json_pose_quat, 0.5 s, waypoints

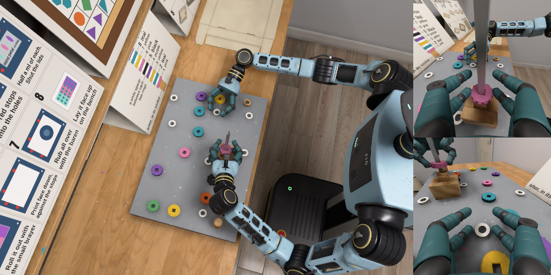R 568 -165 48, 24 90 -37, 97 -26 0, 34, tips 19 -25 131, 19 25 131, -19 25 131, -19 -25 131. L 496 1 129, 16 -92 -37, -98 -18 0, 33, tips 19 25 131, 19 -25 131, -19 -27 131, -19 26 131. Base. Camera 463 433 1264, 9 -37 -93, -97 -26 1
{"right": {"position": [0.568, -0.165, 0.048], "rotation": [0.342, -0.657, -0.504, -0.444], "gripper": 0.034, "thumb": [0.019, -0.025, 0.131], "index": [0.019, 0.025, 0.131], "middle": [-0.019, 0.025, 0.131], "ring": [-0.019, -0.025, 0.131]}, "left": {"position": [0.496, 0.001, 0.129], "rotation": [0.362, 0.634, -0.531, 0.431], "gripper": 0.033, "thumb": [0.019, 0.025, 0.131], "index": [0.019, -0.025, 0.131], "middle": [-0.019, -0.027, 0.131], "ring": [-0.019, 0.026, 0.131]}, "base": [0.000, 0.000, 0.000]}

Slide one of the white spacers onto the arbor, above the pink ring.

{"right": {"position": [0.568, -0.166, 0.047], "rotation": [0.341, -0.658, -0.504, -0.443], "gripper": 0.033, "thumb": [0.019, -0.023, 0.131], "index": [0.019, 0.023, 0.131], "middle": [-0.019, 0.022, 0.131], "ring": [-0.019, -0.023, 0.130]}, "left": {"position": [0.496, 0.001, 0.116], "rotation": [0.359, 0.635, -0.531, 0.430], "gripper": 0.038, "thumb": [0.019, 0.031, 0.131], "index": [0.019, -0.031, 0.131], "middle": [-0.019, -0.014, 0.127], "ring": [-0.019, 0.016, 0.128]}}
